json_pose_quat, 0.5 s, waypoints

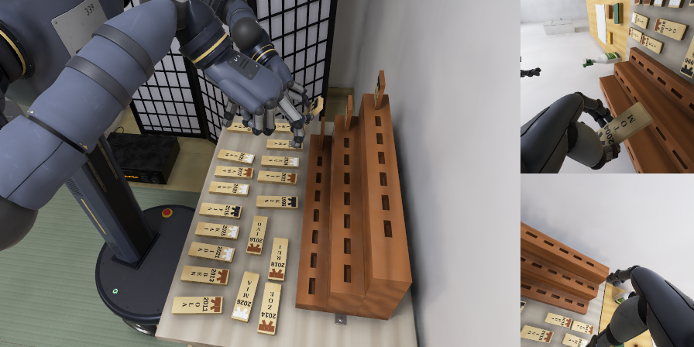R 540 -102 1205, 0 -1 -100, 100 0 0, 96, tips 15 -12 123, 24 105 124, 6 106 125, -10 40 67, -21 39 59. L 553 140 1055, 81 16 -56, -19 98 1, 30, tips 15 -25 124, 24 -70 125, 7 -70 125, -10 -43 56, -22 -41 51. Base. Camera 708 -489 1585, -27 60 -76, 93 36 -5
{"right": {"position": [0.540, -0.102, 1.205], "rotation": [0.001, 0.707, 0.707, -0.003], "gripper": 0.096, "thumb": [0.015, -0.012, 0.123], "index": [0.024, 0.105, 0.124], "middle": [0.006, 0.106, 0.125], "ring": [-0.010, 0.040, 0.067], "little": [-0.021, 0.039, 0.059]}, "left": {"position": [0.553, 0.140, 1.055], "rotation": [0.464, -0.081, 0.881, 0.050], "gripper": 0.030, "thumb": [0.015, -0.025, 0.124], "index": [0.024, -0.070, 0.125], "middle": [0.007, -0.070, 0.125], "ring": [-0.010, -0.043, 0.056], "little": [-0.022, -0.041, 0.051]}, "base": [0.000, 0.000, 0.000]}

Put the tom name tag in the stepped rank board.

{"right": {"rotation": [0.000, 0.707, 0.707, -0.002], "middle": [0.005, 0.106, 0.125], "ring": [-0.010, 0.040, 0.066]}, "left": {"position": [0.731, 0.106, 1.123], "rotation": [0.699, -0.060, 0.708, 0.078], "gripper": 0.015, "thumb": [0.018, -0.054, 0.114], "index": [0.022, -0.056, 0.121], "middle": [0.005, -0.055, 0.119], "ring": [-0.010, -0.042, 0.056], "little": [-0.021, -0.041, 0.051]}}
